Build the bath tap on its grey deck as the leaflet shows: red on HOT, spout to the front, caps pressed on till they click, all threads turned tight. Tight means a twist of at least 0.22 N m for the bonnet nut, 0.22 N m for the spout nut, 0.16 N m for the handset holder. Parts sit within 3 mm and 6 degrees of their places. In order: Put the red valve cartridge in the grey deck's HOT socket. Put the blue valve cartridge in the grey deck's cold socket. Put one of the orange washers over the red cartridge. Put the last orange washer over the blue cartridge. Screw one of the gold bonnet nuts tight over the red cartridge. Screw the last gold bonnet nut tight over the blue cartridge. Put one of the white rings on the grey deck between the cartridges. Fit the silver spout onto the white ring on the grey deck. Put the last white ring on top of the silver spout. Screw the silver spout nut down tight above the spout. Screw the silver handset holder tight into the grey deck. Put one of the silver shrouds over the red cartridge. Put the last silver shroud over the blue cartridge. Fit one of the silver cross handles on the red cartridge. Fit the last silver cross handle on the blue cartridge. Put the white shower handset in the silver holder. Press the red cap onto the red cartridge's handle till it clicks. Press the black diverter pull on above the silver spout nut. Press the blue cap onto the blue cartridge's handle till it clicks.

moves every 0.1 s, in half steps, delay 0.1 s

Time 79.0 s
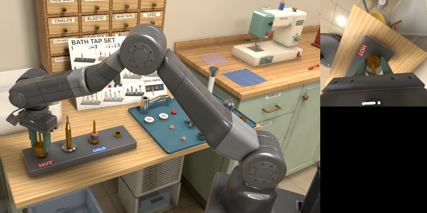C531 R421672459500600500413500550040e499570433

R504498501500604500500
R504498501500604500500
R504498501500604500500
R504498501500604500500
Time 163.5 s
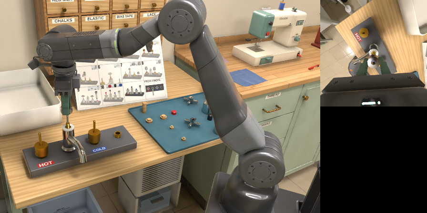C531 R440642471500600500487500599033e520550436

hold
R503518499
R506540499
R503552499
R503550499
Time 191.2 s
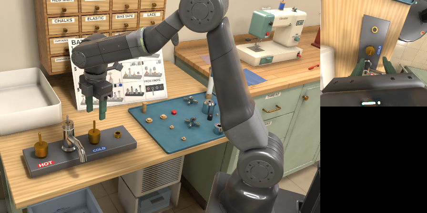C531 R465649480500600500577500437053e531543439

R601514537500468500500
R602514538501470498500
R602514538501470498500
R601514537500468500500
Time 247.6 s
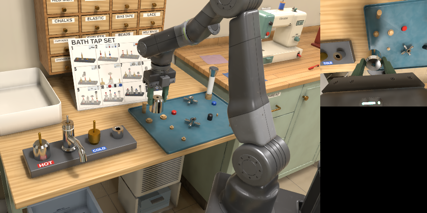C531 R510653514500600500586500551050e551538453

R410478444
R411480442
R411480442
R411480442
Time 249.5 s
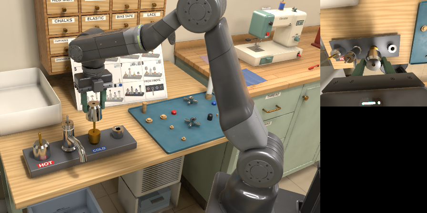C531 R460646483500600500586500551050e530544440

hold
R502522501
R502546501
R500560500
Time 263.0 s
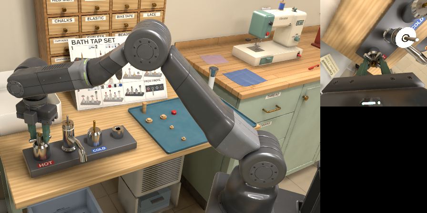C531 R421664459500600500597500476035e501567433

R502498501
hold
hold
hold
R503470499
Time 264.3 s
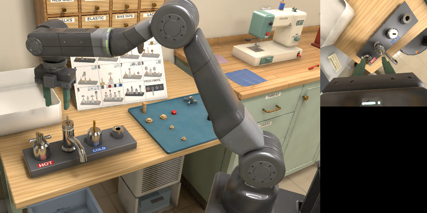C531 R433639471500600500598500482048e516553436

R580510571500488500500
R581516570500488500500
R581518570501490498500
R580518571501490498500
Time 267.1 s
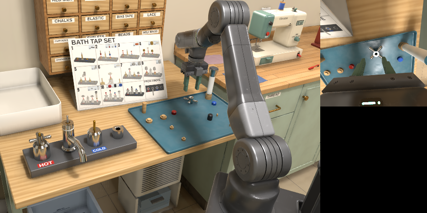C531 R553670579500600499591500542048e560564498

R504504501
hold
R501498498502498501500
hold
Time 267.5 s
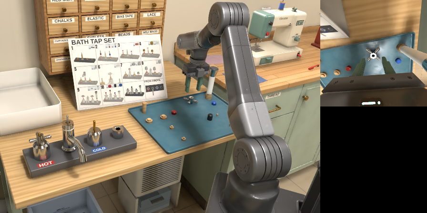C531 R554672580500600500591500542048e560566500

R501498498500500500500
hold
R499502497
R499516497
R499532497500498500500
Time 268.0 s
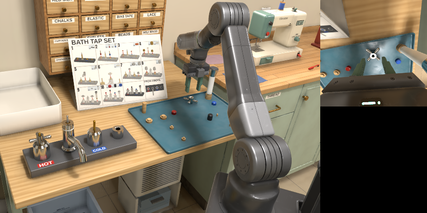C531 R555672580500600500590500543048e560566500

R499544497
R501548498
R502540497
R501528498
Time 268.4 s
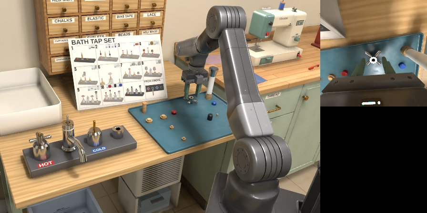C531 R554681580500600500590500544048e559570504

R499514497
hold
hold
R501496498500500500460
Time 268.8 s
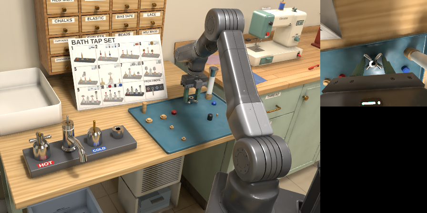C531 R554685580500600500590500544048e559572505

R501498498500500500460
R501498498500500500460
R501498498500500500464
hold
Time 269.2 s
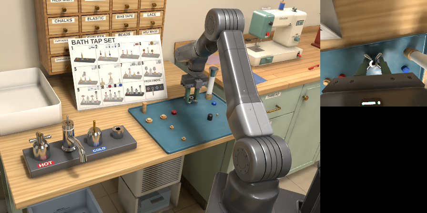C531 R554685580500600500590500544034e559572505

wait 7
R501498496
R499498494
hold
hold
hold
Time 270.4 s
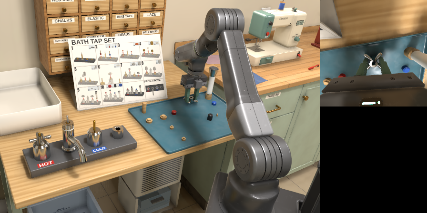C531 R554685580500600500590500544034e559571505

R492474490500502500500
R481452478500504500500
R460448456502508501500
R442456436500512500500
R430462426500514500500
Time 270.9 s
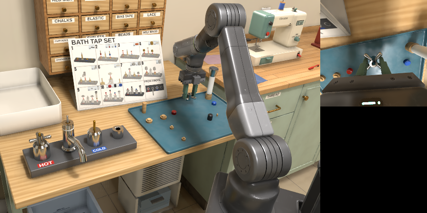C531 R549678575500600500591500541033e557565499

R428468424500516500500
R429470423500516500500
R428472424500516500500
R426474423499516502500
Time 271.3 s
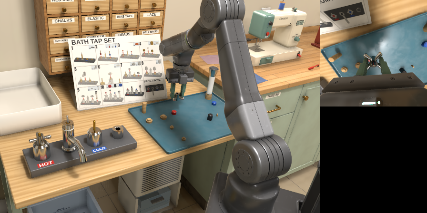C531 R534671558500600501596500530033e551556486

R427476422499516502500
R429474423500514500500
R429474423500514500500
R427474422499516502500
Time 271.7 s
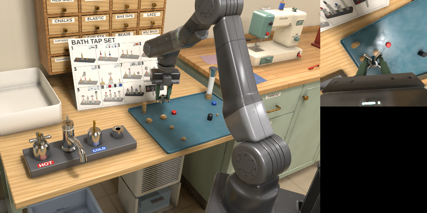C531 R517665542500600501598500518033e546550474

R427476422499516502500
R429476423499516502500
R428474424500516500500
R427474422500514500500
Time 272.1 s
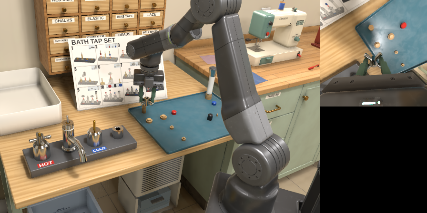C531 R501660525500600501600500506033e541546463

R427476422499514502500
R429474423499516502500
R428474424499516502500
R427476422500516500500
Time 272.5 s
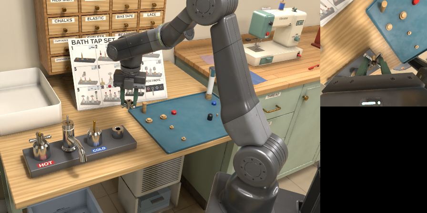C531 R485655508500600501600500494033e537544453

R427478422500516500500
R429480423499514502500
R433486428499514502500
R447498442499512502500
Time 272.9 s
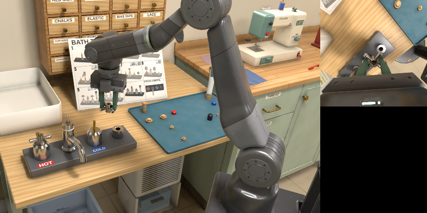C531 R468650491500600501598500482033e533544444

R464506461499508502500
R484504482
hold
R503500499
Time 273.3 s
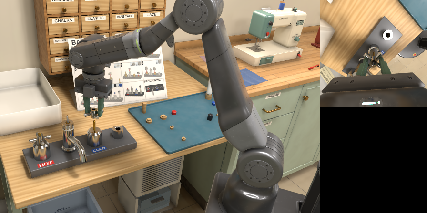C531 R459651482500600500597500476033e529545441

hold
hold
hold
R502498501
hold
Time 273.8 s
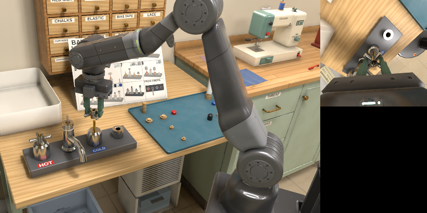C531 R460651482499600500597501476033e529545441

hold
R503498499
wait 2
R503510499
R503524499
R501530498
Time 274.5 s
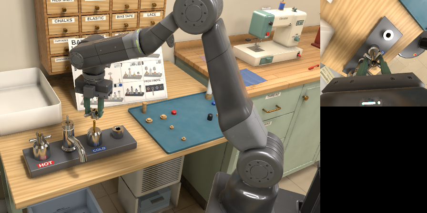C531 R460652482499600500597501476033e528546441

R501530498500500500500
R501534498
R500536500
R500528500
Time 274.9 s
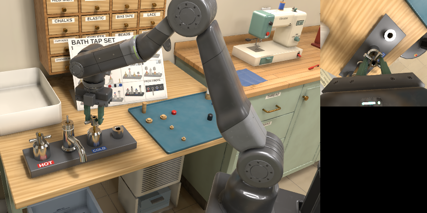C531 R460660482500600500597500476033e525548442

R501518498
R501508498
hold
hold
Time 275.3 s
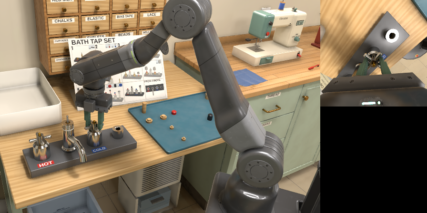C531 R460664482500600500597500476033e523550443

R500500500500500500515
hold
hold
hold
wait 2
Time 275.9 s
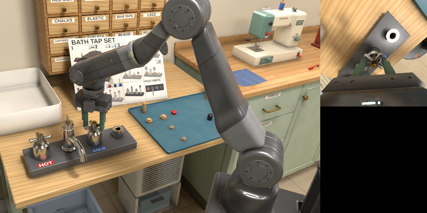C531 R460664483500600500597500476048e522550443

R503498499
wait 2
R503470499
R508442506
R536440529500494500500
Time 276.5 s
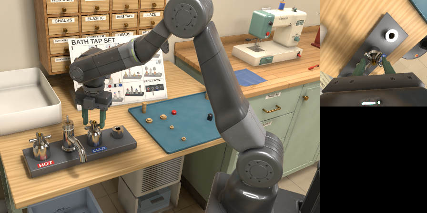C531 R460660483500600500597500476048e524549443

R561454556500488500511
R575468571500486500500
R580478574501486498500
R582484575501484498500
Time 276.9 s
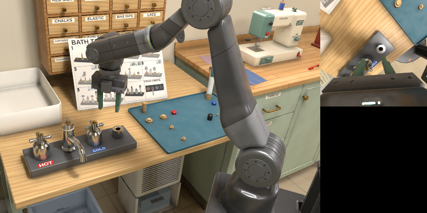C531 R473651495499600500599501484048e534544446

R580486574500484500500
R580488574500486500500
R582488575501486498500
R582488575501484498500
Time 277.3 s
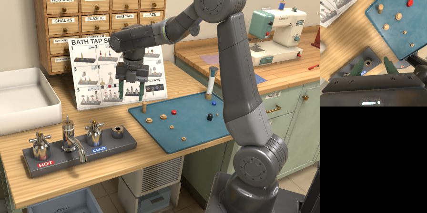C531 R491648512499600500600501496059e542541452

R580488574501484498500
R580488574501486498500
R580488574500486500500
R580488574500484500500
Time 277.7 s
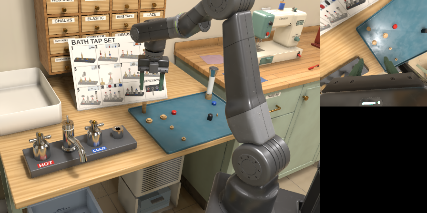C531 R508646529500600500600500508059e548541459

R581488572501484498500
R580488574503486499500
R580488574503486499500
R581488572501484498500
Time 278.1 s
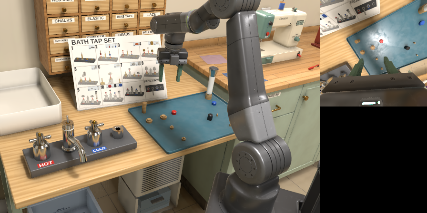C531 R526644546500600500598500519059e554543467

R579488573500484500500
R579486573500486500500
R581488572501486498500
R580488574501484498500
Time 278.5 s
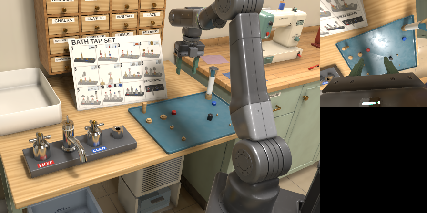C531 R544641563500600500595501531059e560547477

R580488574500484500500
R580490574500486500500
R580492574503486499500
R579494573503486499500
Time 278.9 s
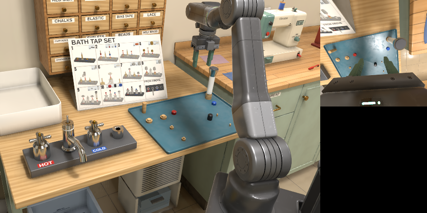C531 R562639580500600499591501542059e566554489

R575498568501486498500
R561506553500488500500
R540512534500492500500
R519508515
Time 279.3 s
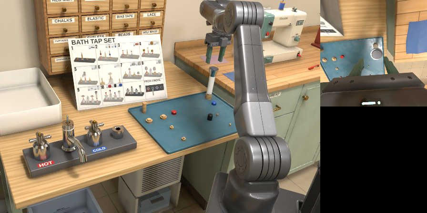C531 R576640593499600499586501551059e572564501

R505502503
hold
hold
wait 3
R498498496
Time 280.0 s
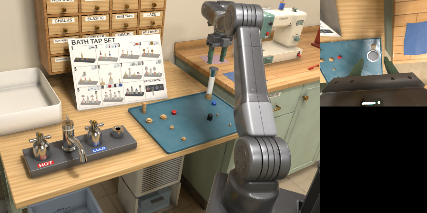C531 R578641595500600500586500551059e573566503

hold
hold
hold
R499516497
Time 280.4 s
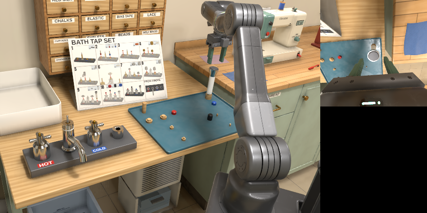C531 R577641595500600500586500551059e572566503

R498534499
R498546499
R499546497
R499538497
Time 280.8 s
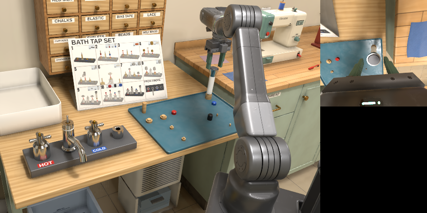C531 R577649595500600500586500551059e572567504

R501526498
R501512498
R501502498
hold
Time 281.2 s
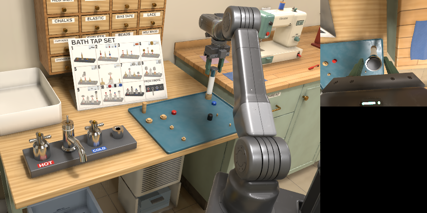C531 R577654595500600500586500551059e572569506

R499498497500500500460
R499498497500500500460
R499498497502500501460
R501498498502500501460
R501498498500500500490
R501498498500500500490
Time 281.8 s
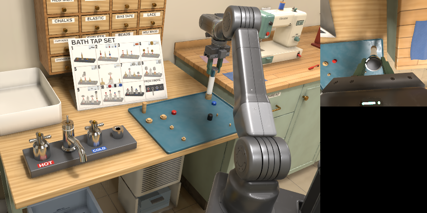C531 R577654595500600500586500551043e572569505

R499498497501500498490
hold
hold
hold
